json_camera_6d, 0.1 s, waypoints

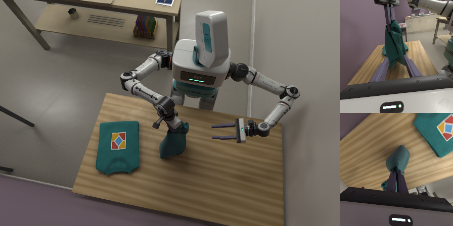R 12 92 1103, 11 49 87, -67 -61 43, 5. L 249 108 1155, -96 8 29, 5 -91 41, 54. Base. Camera 1384, 0 -39 -92
{"right": {"position": [0.012, 0.092, 1.103], "rotation": [-0.735, 0.626, -0.259, -0.669, -0.609, 0.426], "gripper": 0.005}, "left": {"position": [0.249, 0.108, 1.155], "rotation": [-0.292, -0.405, -0.866, 0.049, -0.911, 0.409], "gripper": 0.054}, "base": [0.000, 0.000, 0.000]}

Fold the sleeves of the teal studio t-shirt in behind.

{"right": {"position": [0.019, 0.092, 1.097], "rotation": [-0.797, 0.565, -0.215, -0.594, -0.665, 0.454], "gripper": 0.002}, "left": {"position": [0.256, 0.110, 1.146], "rotation": [-0.278, -0.391, -0.877, 0.031, -0.916, 0.399], "gripper": 0.051}, "base": [0.000, 0.000, 0.000]}
